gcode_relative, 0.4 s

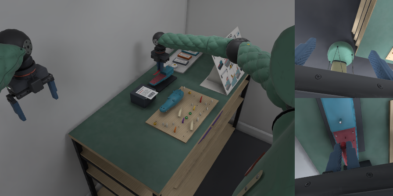R 892 -739 118, 0 0 -100, -100 7 0, 11. L 783 115 498, 0 0 -100, 0 -100 0, 110. Base. Camera 153 374 1007, 46 -61 -65, -81 -58 -4

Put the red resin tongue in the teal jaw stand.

T1 G91 G1 X-3.9 Y1.0 Z-23.2 A0.4 B-0.3 C-1.0 S0.0
T2 G91 G1 X-0.4 Y0.0 Z0.2
